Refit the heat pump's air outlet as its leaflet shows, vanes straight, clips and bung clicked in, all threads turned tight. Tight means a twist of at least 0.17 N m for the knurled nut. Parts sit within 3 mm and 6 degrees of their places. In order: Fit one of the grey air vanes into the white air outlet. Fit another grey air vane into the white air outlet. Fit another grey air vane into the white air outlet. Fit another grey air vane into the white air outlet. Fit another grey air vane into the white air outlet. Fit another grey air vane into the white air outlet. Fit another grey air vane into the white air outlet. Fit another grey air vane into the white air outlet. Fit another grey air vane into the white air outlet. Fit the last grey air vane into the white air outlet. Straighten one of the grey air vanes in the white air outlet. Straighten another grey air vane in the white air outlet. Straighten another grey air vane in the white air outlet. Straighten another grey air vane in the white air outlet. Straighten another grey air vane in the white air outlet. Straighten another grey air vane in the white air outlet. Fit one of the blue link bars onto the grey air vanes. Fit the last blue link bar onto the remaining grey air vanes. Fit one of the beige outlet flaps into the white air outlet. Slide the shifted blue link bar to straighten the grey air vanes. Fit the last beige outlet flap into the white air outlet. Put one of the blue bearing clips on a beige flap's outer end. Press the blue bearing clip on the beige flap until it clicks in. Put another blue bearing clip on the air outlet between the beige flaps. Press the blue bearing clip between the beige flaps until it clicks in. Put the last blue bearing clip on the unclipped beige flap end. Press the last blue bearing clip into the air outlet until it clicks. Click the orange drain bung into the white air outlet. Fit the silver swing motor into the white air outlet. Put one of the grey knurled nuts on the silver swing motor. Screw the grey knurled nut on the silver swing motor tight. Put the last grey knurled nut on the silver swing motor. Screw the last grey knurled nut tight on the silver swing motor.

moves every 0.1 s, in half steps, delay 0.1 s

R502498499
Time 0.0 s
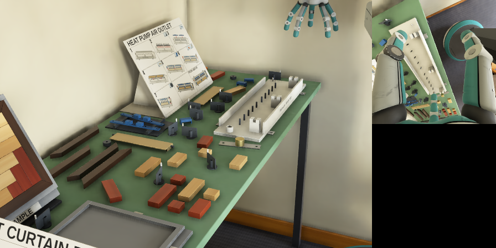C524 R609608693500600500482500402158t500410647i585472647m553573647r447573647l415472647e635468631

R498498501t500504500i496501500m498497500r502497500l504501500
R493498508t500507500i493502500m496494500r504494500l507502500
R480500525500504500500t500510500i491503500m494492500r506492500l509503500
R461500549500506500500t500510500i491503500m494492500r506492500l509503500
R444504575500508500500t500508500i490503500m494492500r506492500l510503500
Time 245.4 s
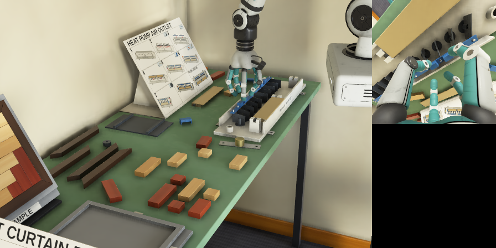C524 R548653660500600500410500544041t500478647i555482646m518524648r481526648l446482647e586504622

Rm497496499r503496499
Rr503496499
Rr503496499
Rm499499500
hold
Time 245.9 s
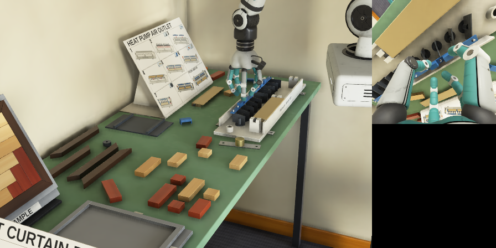C524 R548653660500600500410500544032t500478647i555482646m515520647r485520647l446482647e586504622

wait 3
R502500499
R503504498
R503510498
R502516499
R501518502
R503518501
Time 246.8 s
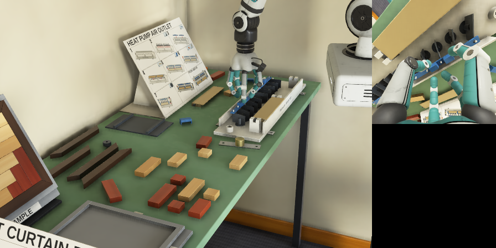C524 R548656660500600500410500544032t500478647i555482646m514520647r485520647l446482647e584506624

R503514498
R502510499
R502504499
hold
hold
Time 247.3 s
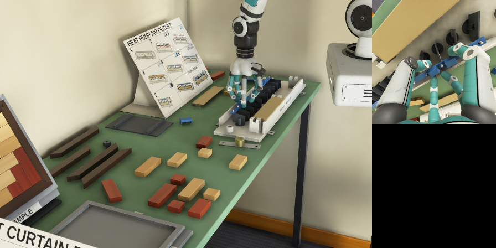C524 R548659660500600500410500544032t500478647i555482646m514520647r485520647l446482647e583507625

Rt500504500m498498500r502498500
hold
Rt500504500m498498500r502498500
Rt500504500m499497500r501498500
Rt500504500m499497500r501498500
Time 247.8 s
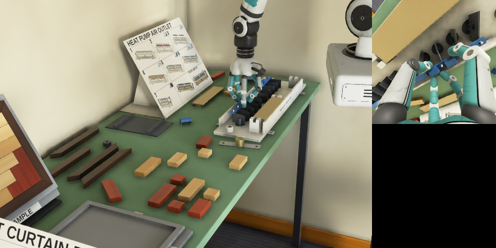C524 R548659660500600500410500544025t500482647i555482646m513518647r487518647l446482647e583507625

Rt500504500m499497500r501498500
Rt500504500m498498500r502498500
Rt500504500m498498500r502498500
Rt500504500m498498500r502498500
Rt500505499r501498500
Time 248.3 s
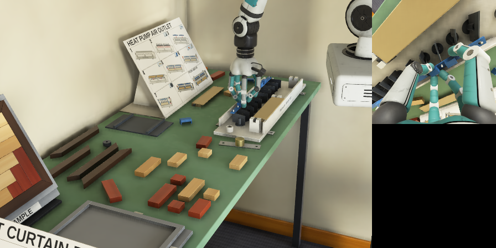C524 R548659660500600500410500544018t500487647i555482646m511515647r489516647l446482647e583507625

Rt500505499r501497500
Rt500505499m499497500
Rt500505499m499497500r500497500
R501498497t500507498
R500500496t500508496r500496500
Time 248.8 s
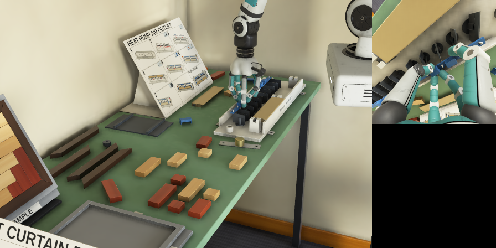C524 R548659660500600500410500544017t500489649i555482646m511516649r489516649l446482647e583507625

R499500494
R495500491
R494500490
R498500492
R500500496t500502498
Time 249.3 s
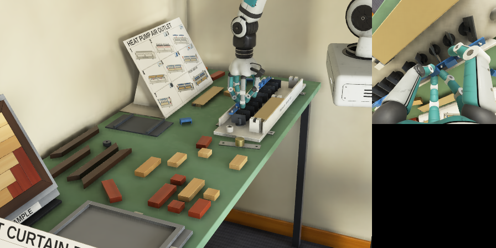C524 R547659658500600500410500544017t500491648i555482646m511517649r489516650l446482647e582507624

Rt500501498
hold
Rt500504497
Rt500507496r501496498
Rt500508496r502496498
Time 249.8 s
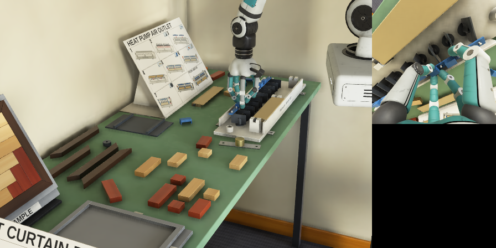C524 R547659658500600500410500544017t500489647i555482646m510516649r489515650l446482647e582507624

R501500497
hold
R501498497t500503500
Rt500505499
hold
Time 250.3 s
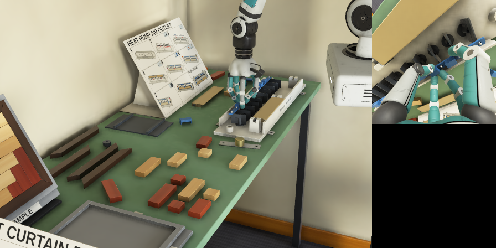C524 R546659658500600500410500544017t500489648i555482646m511516649r489516649l446482647e582507624

Rt500507497
Rt500497500m502502500r498502500
hold
Rt500496500m502502500r498502500
Rt500496500
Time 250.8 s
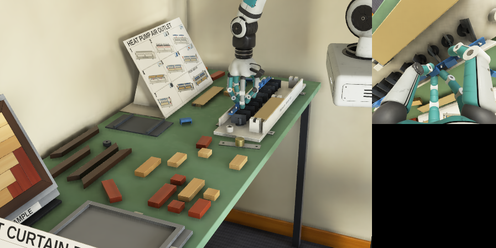C524 R546659658500600500410500544021t500487648i555482646m512518649r488518649l446482647e582507624

Rt500496500m501501500r499502500
Rt500496500m502502500r498502500
Rt500497500m502502500r498502500
Rt500497499m502502500r498502500
Rt500497499m502502500r498502500
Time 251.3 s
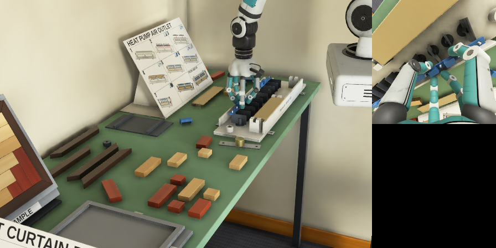C524 R546659658500600500410500544029t500481648i555482646m514520649r485520649l446482647e582507624

Rt500497499m502502500r498502500
Rt500497499
Rm500501499r500501499
Rm500500499
R503494501t500489500i477507500m504506498r496505498l522507500
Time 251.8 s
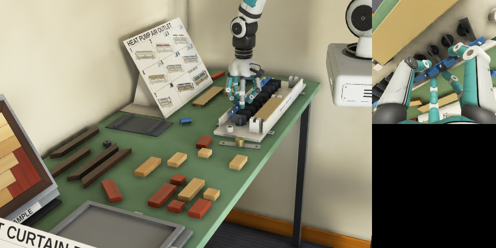C524 R546659658500600500410500544035t500478646i555482646m515522648r484522648l446482647e582507624

R501484502t500485500i480506500m506508498r494508498l519506500
R494470515t500484500i488504500m508510499r492510499l512504500
R484456537t500487500i501500500m508510500r492511500l499500499
R471456567t500489500i508498500m507510500r493510500l492498500
R459472594t500492500m505508500r495507500l493498500
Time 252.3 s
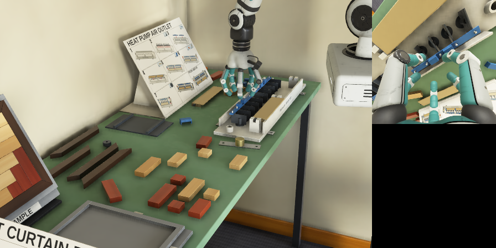C524 R544652663500600500410500544066t500458647i540487647m524533647r476533647l461487647e584505623

R449488614
R445496623
R447510622
R451528617
R458546597
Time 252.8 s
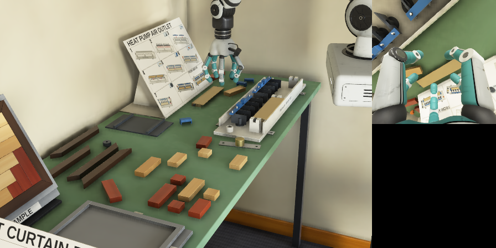C524 R528652698501600499410501544079t500452647i545486647m528539647r472538647l455486647e578523639

R470562570
R482558538
R492538514
R499516503
hold
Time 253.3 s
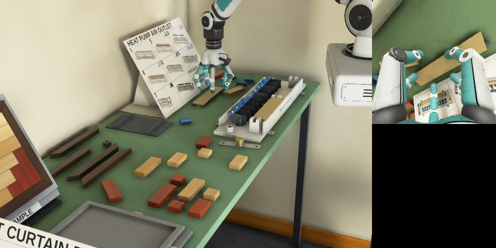C524 R524664708500600499410501544079t500452647i545486647m528539647r472538647l455486647e574538646

R503500496
hold
hold
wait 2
R501496497
hold
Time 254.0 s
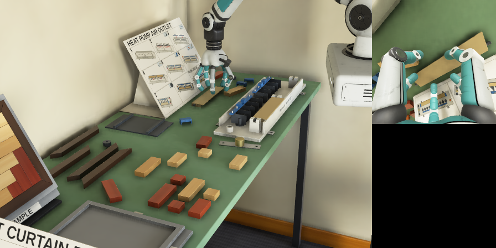C524 R524664708500600500410500544079t500452647i545486647m528539647r472538647l455486647e574538646

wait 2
Rt500503502i506498501m504505501r496506501l494498501
hold
Rt500503502i506498501m504505501l494498501
Rt500505500i506498500m504505500r496506500l494498500
Rt500506500i506498500m504505500r496505500l494498500
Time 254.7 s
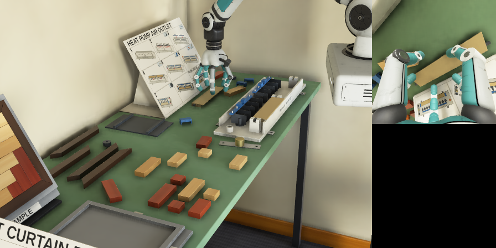C524 R524664708500600500410500544086t500455649i551484648m531543648r469543648l450484648e574538646

Rt500507500i506498500m504505500r496505500l494498500
Rt500506500i506498500m504505500r497505500l494498500
Rt500507500i506498500m503505500r497504500l494498500
Rt500507499i506498500m503504499r497504499l494498500
Rt500508499i506498500m502503499l494498500
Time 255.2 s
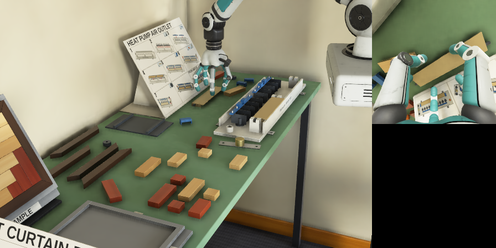C524 R524664708500600500410500544091t500466649i560481648m537551648r463551648l440481648e574538646

Rt500508498i506498499m502503499r498503499l494498499
Rt500506498i506498499l494498499
Rt500504499i506498499l494498499
Ri506498499l494498499
hold
